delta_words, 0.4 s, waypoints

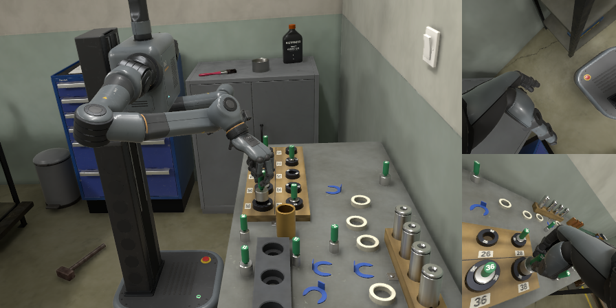R 42 585 1077, 2 100 -5, 74 -4 -68, 8, tips 16 32 123, 24 57 125, 6 57 124, -13 42 57. L -108 767 1815, -61 78 14, -78 -62 1, 96, tips 17 13 122, 29 -106 123, 6 -107 125, -18 -107 121. Base. Camera 1543, -3 42 91, 100 8 0

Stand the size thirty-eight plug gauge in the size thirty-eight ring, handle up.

R down 12 tipaway 1 tipright 1 close 8t504526490i499486494m500489494r500500500 L right 0
